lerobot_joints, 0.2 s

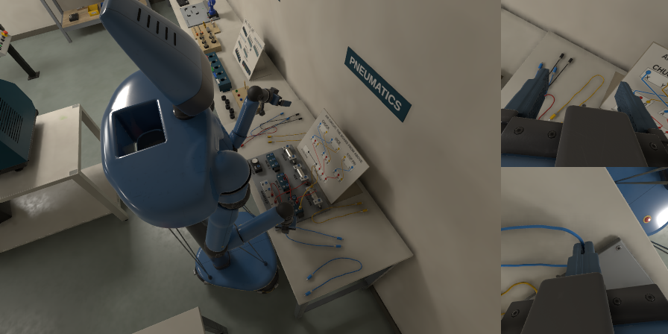R joints -5 -27 125 -1 -97 125, 275 -201 846, 3 -1 -100, -87 50 -3, 3. L joints 20 5 140 0 -95 0, 504 371 1137, 72 26 -64, 34 -94 0, 94. Torso joints 736. Base. Camera 58 -660 2134, 12 56 -82, 94 -34 -10
{"right_j1.pos": -5.0, "right_j2.pos": -26.7, "right_j3.pos": 125.2, "right_j4.pos": -0.8, "right_j5.pos": -97.1, "right_j6.pos": 124.7, "right_grip.pos": 3, "left_j1.pos": 20.1, "left_j2.pos": 4.9, "left_j3.pos": 140.2, "left_j4.pos": 0.0, "left_j5.pos": -95.0, "left_j6.pos": 0.0, "left_grip.pos": 100, "t1.pos": 735.6, "forward.pos": 0.0, "left.pos": 0.0, "turn_left.pos": 0.0}

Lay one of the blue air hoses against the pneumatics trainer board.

{"right_j1.pos": -7.6, "right_j2.pos": -28.4, "right_j3.pos": 124.4, "right_j4.pos": 0.0, "right_j5.pos": -96.0, "right_j6.pos": 127.4, "right_grip.pos": 0, "left_j1.pos": 20.1, "left_j2.pos": 4.9, "left_j3.pos": 140.2, "left_j4.pos": 0.0, "left_j5.pos": -94.9, "left_j6.pos": 0.0, "left_grip.pos": 100, "t1.pos": 735.6, "forward.pos": 0.1, "left.pos": 0.0, "turn_left.pos": 0.0}
